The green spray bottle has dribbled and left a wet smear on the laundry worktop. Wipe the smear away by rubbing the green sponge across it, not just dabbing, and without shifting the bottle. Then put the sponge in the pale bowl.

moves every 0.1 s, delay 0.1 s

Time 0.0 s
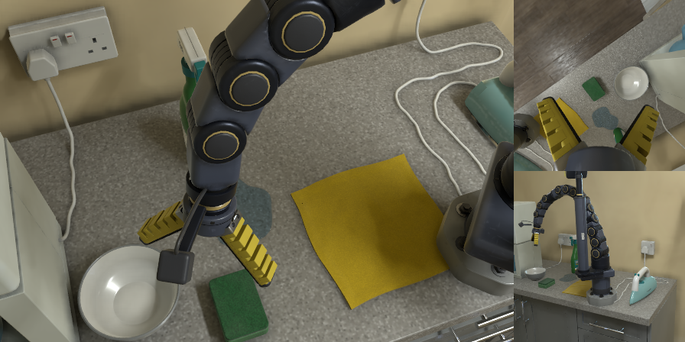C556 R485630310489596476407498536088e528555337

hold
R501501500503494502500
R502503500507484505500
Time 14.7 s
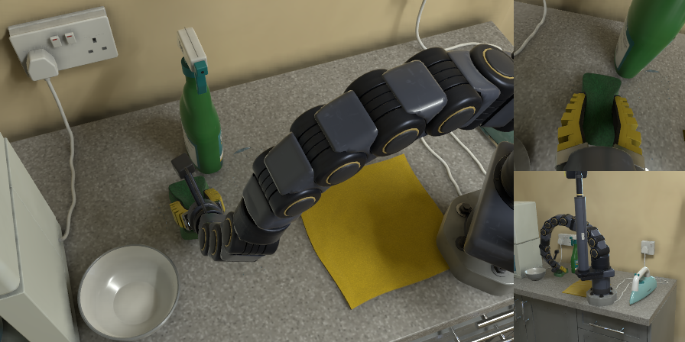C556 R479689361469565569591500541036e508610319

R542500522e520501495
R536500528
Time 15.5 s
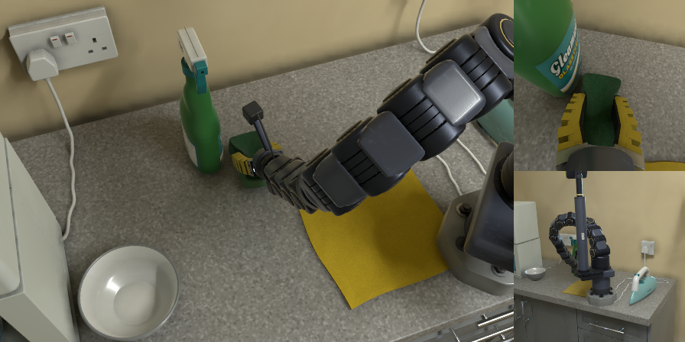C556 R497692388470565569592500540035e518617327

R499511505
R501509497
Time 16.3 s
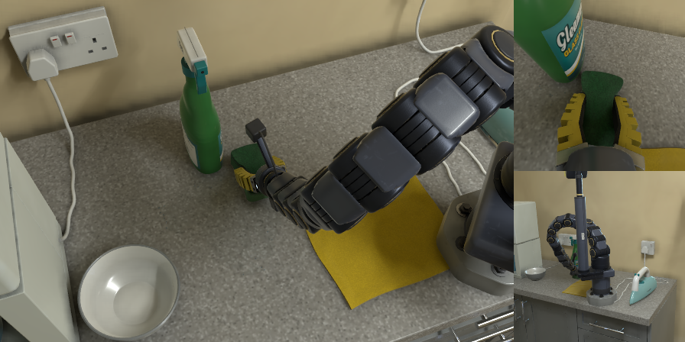C556 R498694375469565570591500540036e518618319

R491500471
R492492478
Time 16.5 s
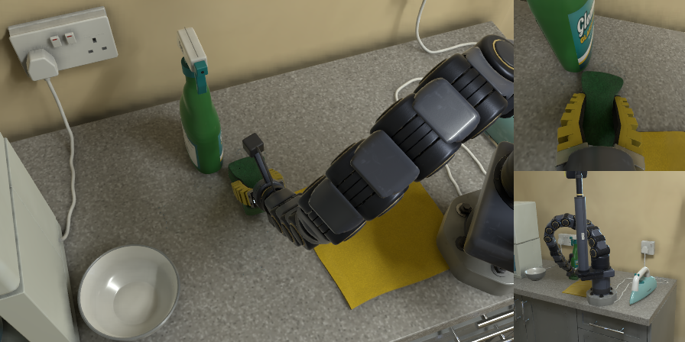C556 R497694369470565570592500540036e517617316

R494483485
R496485492
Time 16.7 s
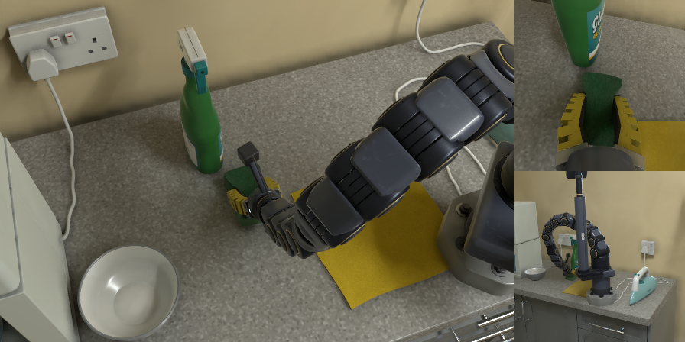C556 R495690366469565569591500541036e517612314

hold
hold
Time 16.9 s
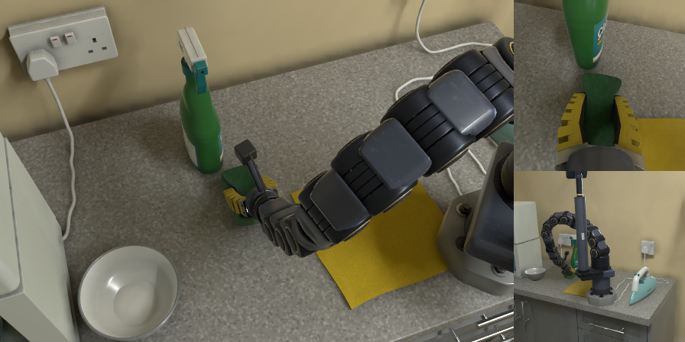C556 R495689365469565570591500540036e517611314

hold
hold
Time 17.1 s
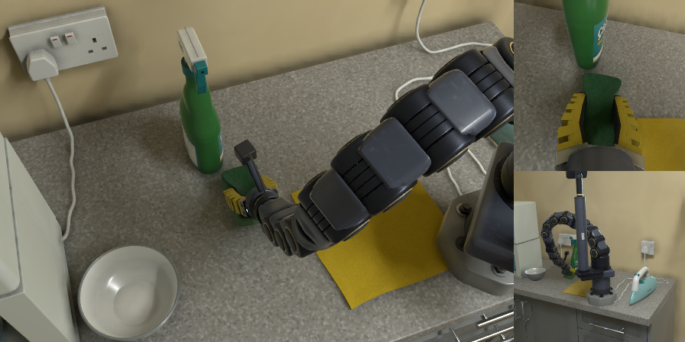C556 R495689365469565570591500540036e517611314

hold
hold
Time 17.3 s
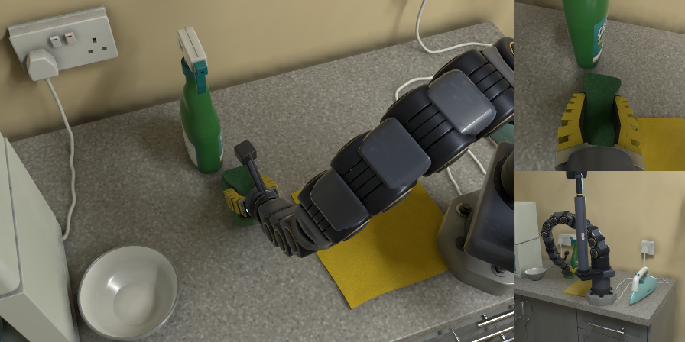C556 R495689365469565570591500540036e517611314

hold
hold
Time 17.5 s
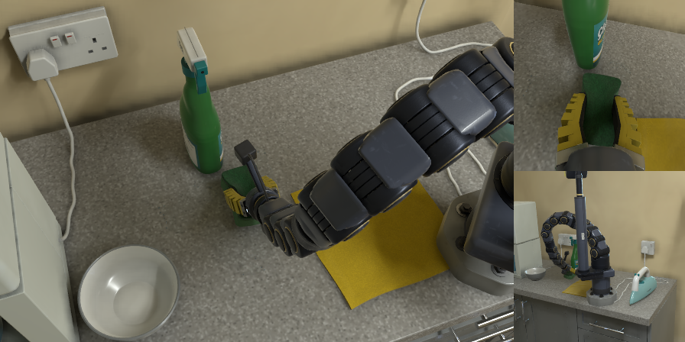C556 R495689365469565570591500540036e517611314

hold
R492489491498497499500
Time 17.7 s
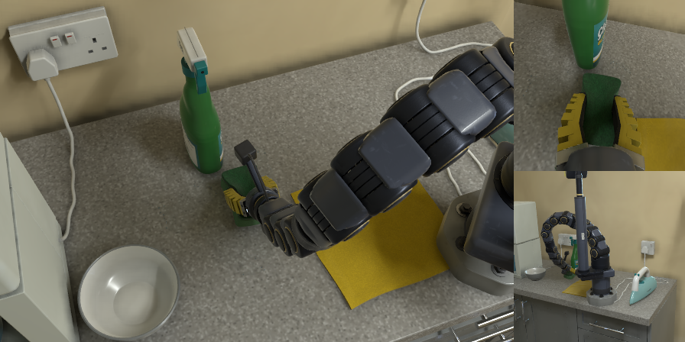C556 R494689365469565569591500541035e517611314

R483478481497494497500
R476474474496492496500
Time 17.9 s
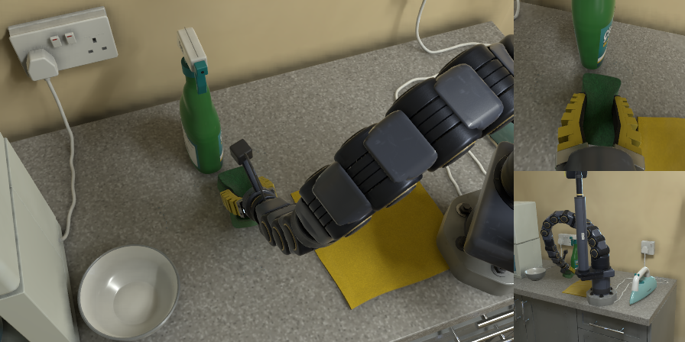C556 R491684361468567567590499545036e517605314

R472475470495491495500
R470477467495489495500
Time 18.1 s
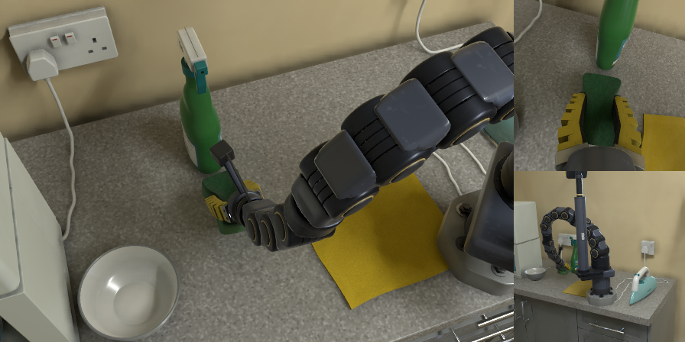C556 R485679355466571562586498550035e515597316

R468479466495488496500
R467483465495488496500
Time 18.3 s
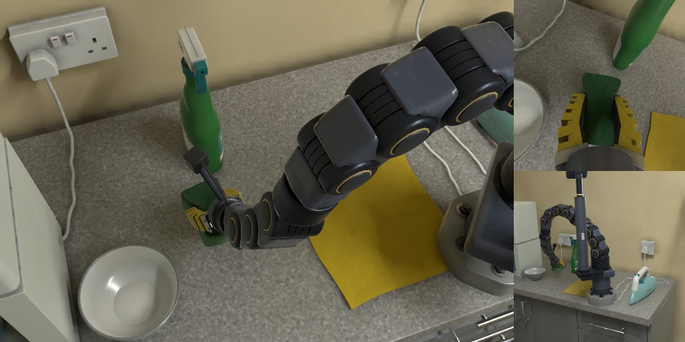C556 R478674347463574556581497558035e515591317

R467487465495488496500
R466493464495487497500
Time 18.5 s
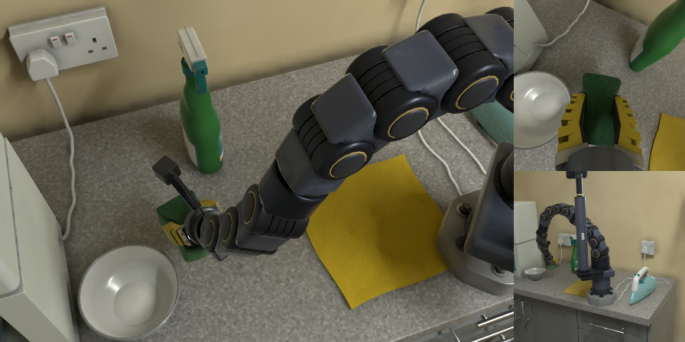C556 R469670338460578548574497567035e513589318

R467501464495486498500
R469513466496487498500
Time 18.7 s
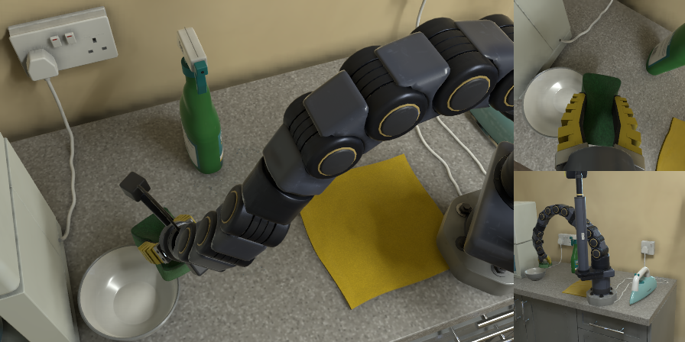C556 R463671332458580543569498572035e510590317

R472523469496489499500
R481531479497492499500
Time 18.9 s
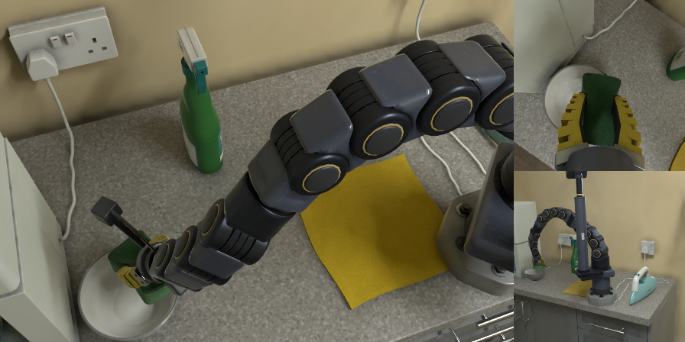C556 R457675325455581537563499578035e507595315

R490533488499495500500
R496528494
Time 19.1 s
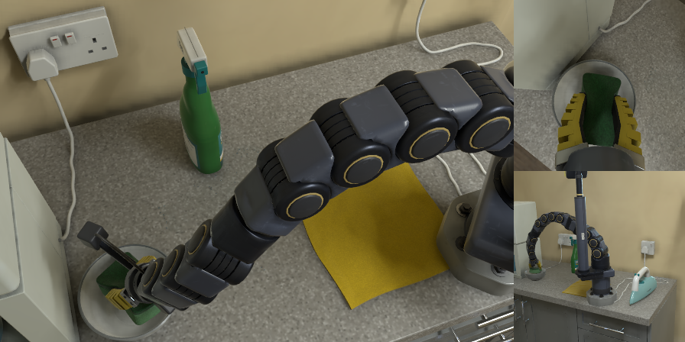C556 R454684322454582535560500580035e505602313

R499521498
R500512500499499500500
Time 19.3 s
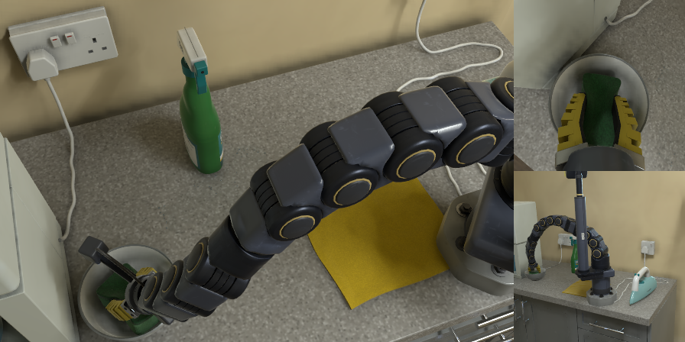C556 R454687322454582535559500580035e504606312

hold
R500501500500500500500
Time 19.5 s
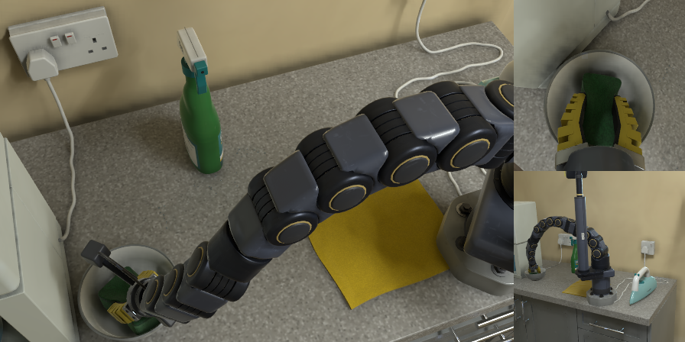C556 R454688322454582533559500581035e504607312

hold
R501500500500500500535
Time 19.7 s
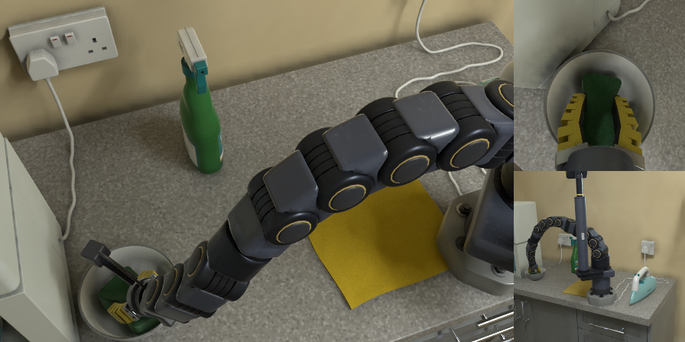C556 R454688322454582534559500581035e504607312

hold
R500501500
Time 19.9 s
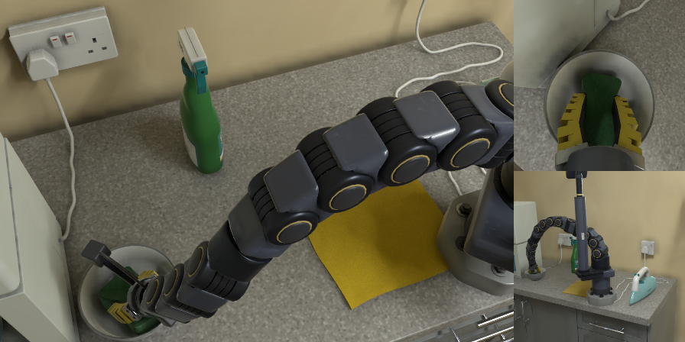C556 R454688322454582534559500581035e504607312

hold
hold
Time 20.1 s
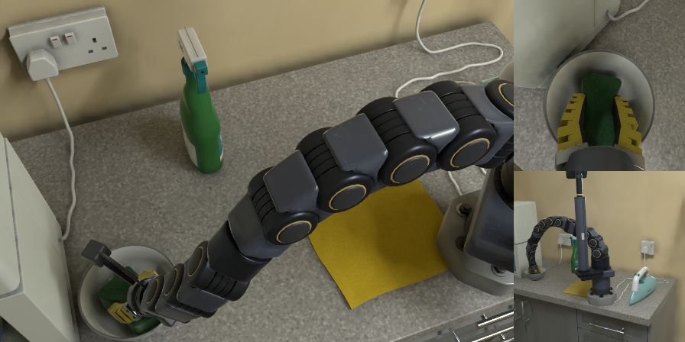C556 R454688322454582534559500581053e504607312

hold
R500497499
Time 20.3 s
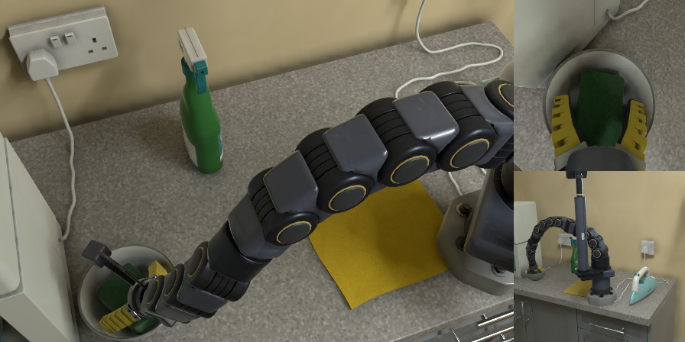C556 R454688322454582534559500581069e504607312

R502483498501500501500
R505467496502500502519
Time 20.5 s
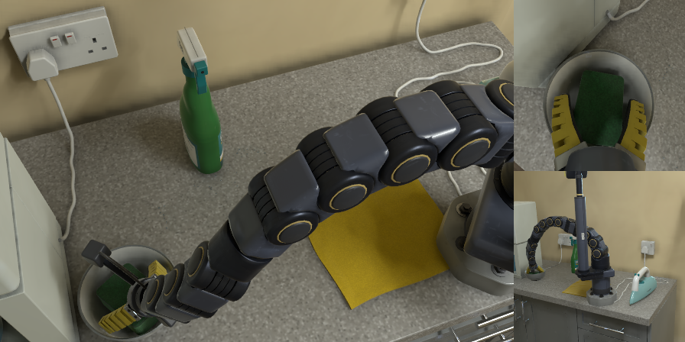C556 R454685322453581534559500581070e505604312

R510457492503500504500
R516454488505500507500
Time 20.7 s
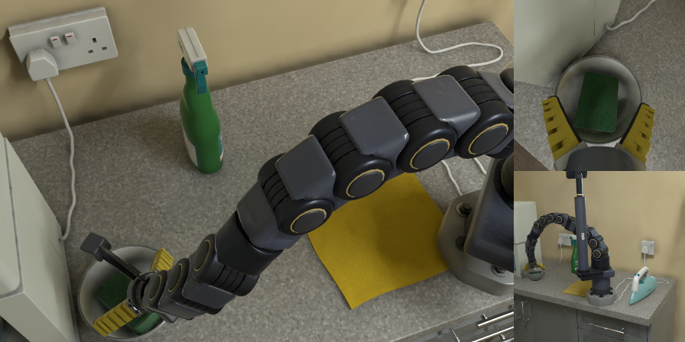C556 R456676320451579535559501581088e509596310

R522458486508500510500e531470477
R524462483509501512500
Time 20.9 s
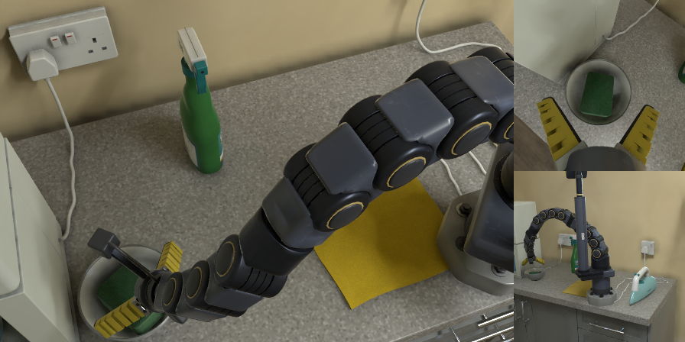C556 R463664316443571541559500581088e516589305

R522472484508501510500
R517480488507501509500
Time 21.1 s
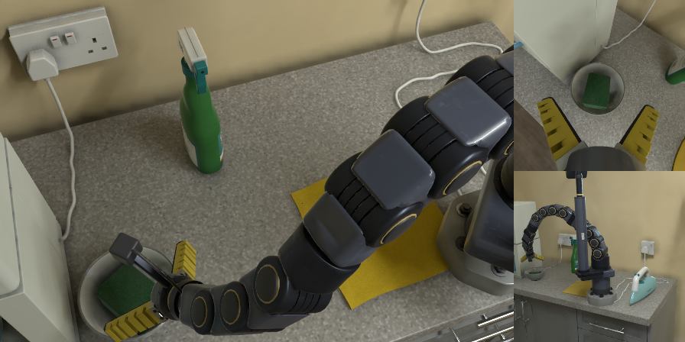C556 R467658312438565545559500581088e523586299

R511491493505500505500
hold
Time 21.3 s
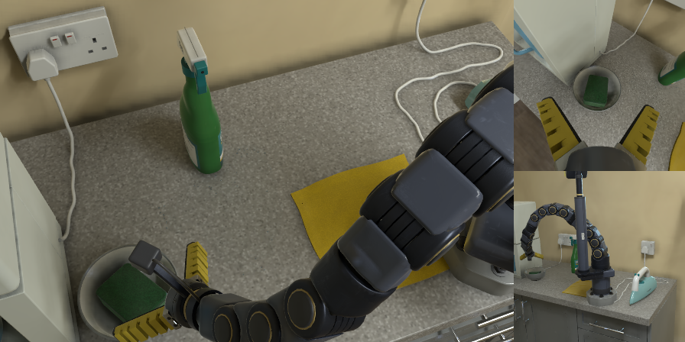C556 R469657311436561546559500581088e527586295

R500499499
hold
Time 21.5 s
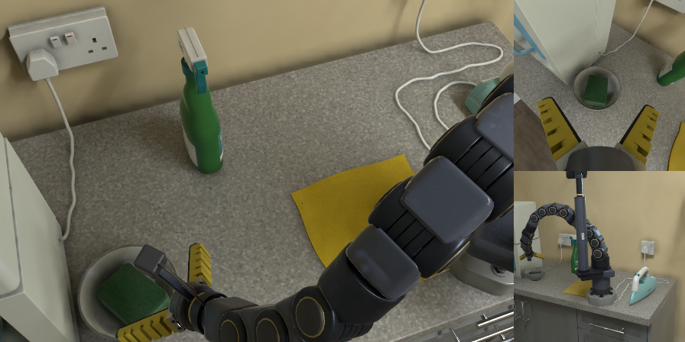C556 R469657311436561547559500581088e527586295

hold
hold
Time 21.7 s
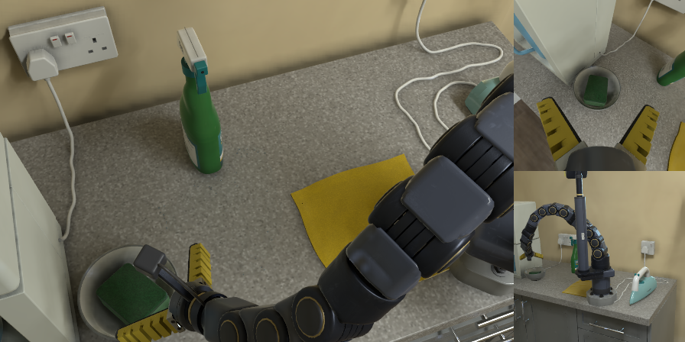C556 R469657311436561547559500581088e527586295

hold
hold
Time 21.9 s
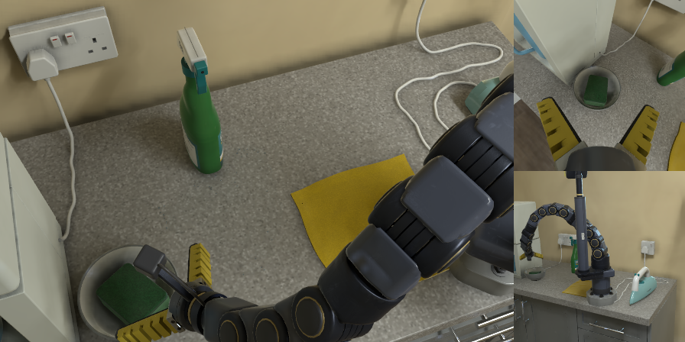C556 R469657311436561547559500581088e527586295

hold
hold
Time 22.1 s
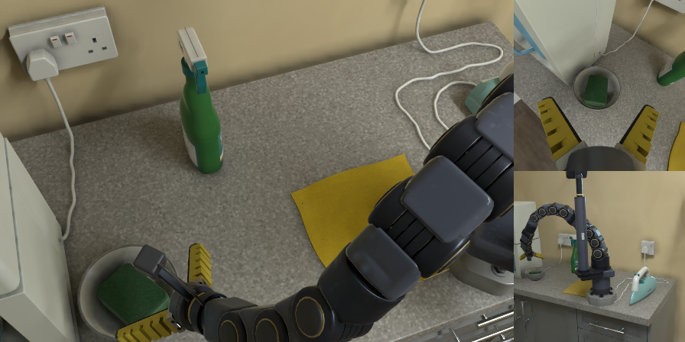C556 R469657311436561547559500581088e527586295

hold
hold
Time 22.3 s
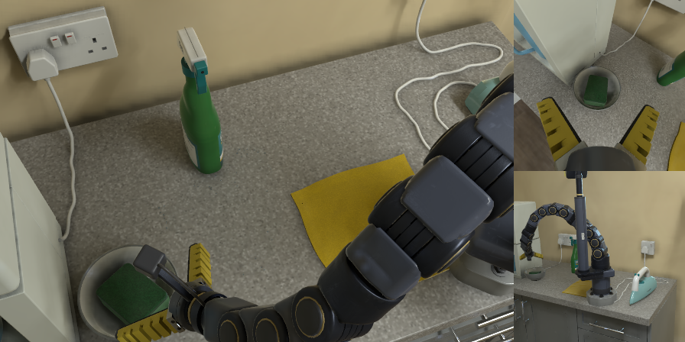C556 R469657311436561547559500581088e527586295

hold
hold
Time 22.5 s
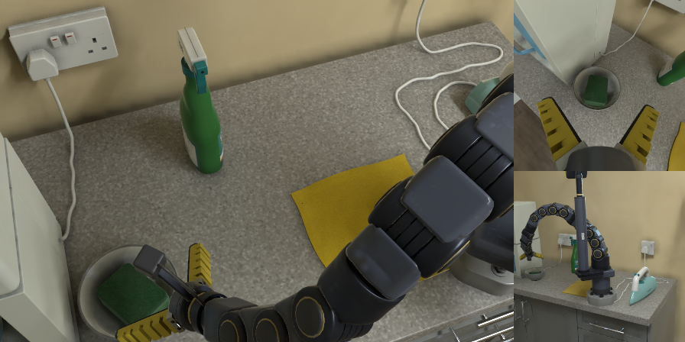C556 R469657311436561547559500581088e527586295

hold
hold
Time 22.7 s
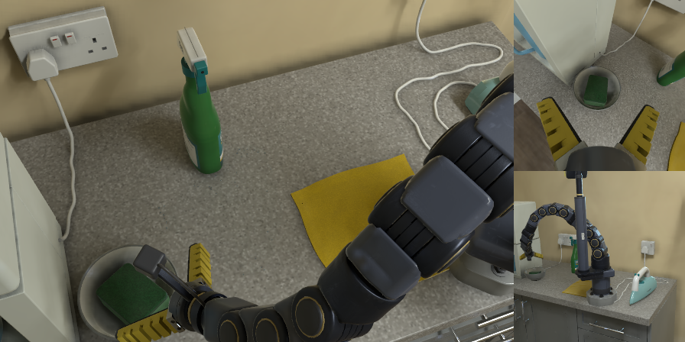C556 R469657311436561547559500581088e527586295

done
